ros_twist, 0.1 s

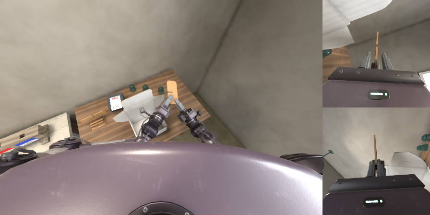R 435 -85 245, 70 60 39, 25 31 -92, 4. L 447 -45 262, 87 -49 7, -25 -31 92, 32. Base. Head 0 62. Camera 118 -1 769, 47 0 -88, 0 -100 0

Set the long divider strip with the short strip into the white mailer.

right_twist: {linear: {x: 0.000, y: 0.000, z: 0.000}, angular: {x: 0.00, y: 0.00, z: 0.00}}
right_gripper: {position: 0.000}
left_twist: {linear: {x: -0.085, y: 0.128, z: -0.009}, angular: {x: 0.08, y: -0.02, z: -0.14}}
left_gripper: {position: 0.032}
cmd_vel: {linear: {x: 0.000, y: 0.000}, angular: {z: 0.00}}
head: {pan: 0.00, tilt: 0.00}
